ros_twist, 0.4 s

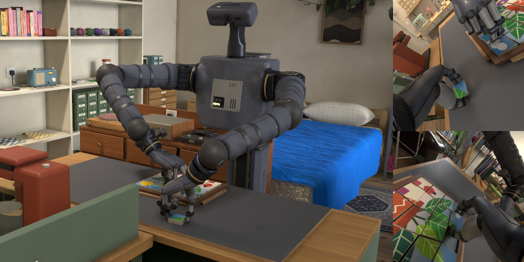R 508 35 39, 0 20 -98, 1 98 20, 41, tips 15 19 124, 24 74 125, 6 74 125, -10 42 56, -22 42 51. L 663 136 26, 0 0 -100, -7 100 0, 41, tips 15 -19 124, 24 -75 126, 6 -75 125, -10 -40 66, -21 -39 59. Base. Camera 1718 781 540, -85 -48 -22, -50 87 3

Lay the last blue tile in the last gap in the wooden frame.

right_twist: {linear: {x: -0.001, y: -0.001, z: 0.023}, angular: {x: 0.00, y: 0.00, z: 0.00}}
right_gripper: {position: 0.060}
right_thumb: {thumb_x: 0.000, thumb_y: -0.023, thumb_z: 0.000}
right_index: {index_x: 0.000, index_y: 0.023, index_z: 0.000}
right_middle: {middle_x: 0.000, middle_y: 0.023, middle_z: 0.000}
right_ring: {ring_x: 0.000, ring_y: -0.003, ring_z: 0.011}
right_little: {little_x: -0.001, little_y: -0.003, little_z: 0.008}
left_twist: {linear: {x: 0.000, y: 0.000, z: 0.000}, angular: {x: 0.00, y: 0.00, z: 0.00}}
left_gripper: {position: 0.021}
left_thumb: {thumb_x: 0.002, thumb_y: -0.043, thumb_z: -0.008}
left_index: {index_x: -0.002, index_y: 0.022, index_z: -0.005}
left_middle: {middle_x: 0.000, middle_y: 0.019, middle_z: -0.005}
left_ring: {ring_x: 0.000, ring_y: 0.001, ring_z: -0.006}
left_little: {little_x: -0.002, little_y: 0.000, little_z: -0.006}
cmd_vel: {linear: {x: 0.000, y: 0.000}, angular: {z: 0.000}}
